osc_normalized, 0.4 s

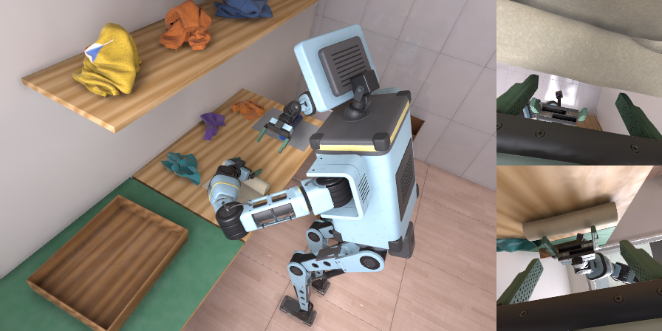R 440 -95 127, 4 86 -50, -100 5 0, 108. L 473 25 68, -7 -92 -38, 100 -7 0, 109. Base. Camera -8 1037 1149, 31 -65 -69, -85 -52 10

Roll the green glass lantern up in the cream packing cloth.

[0.000, 0.000, 0.000, 0.000, 0.000, 0.000, -0.97, -0.012, -0.147, -0.086, -0.001, 0.001, 0.005, -0.98, 0.000, 0.000, 0.000]
